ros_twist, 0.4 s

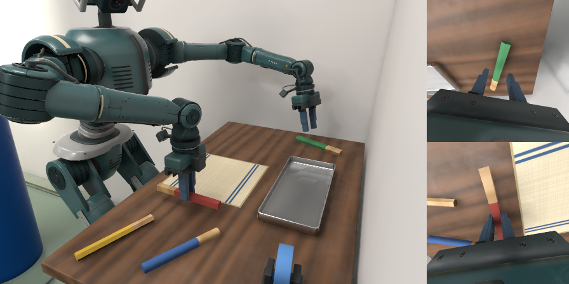R 411 -187 41, 1 0 -100, 4 100 0, 16. L 606 357 68, 26 -12 -96, 40 92 0, 40. Base. Camera 757 -745 460, -41 82 -39, 90 44 0

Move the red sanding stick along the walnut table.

right_twist: {linear: {x: -0.028, y: 0.142, z: 0.008}, angular: {x: 0.00, y: -0.01, z: -1.24}}
right_gripper: {position: 0.000}
left_twist: {linear: {x: 0.000, y: 0.000, z: 0.000}, angular: {x: 0.00, y: 0.00, z: 0.00}}
left_gripper: {position: 0.040}
cmd_vel: {linear: {x: 0.000, y: 0.000}, angular: {z: 0.000}}
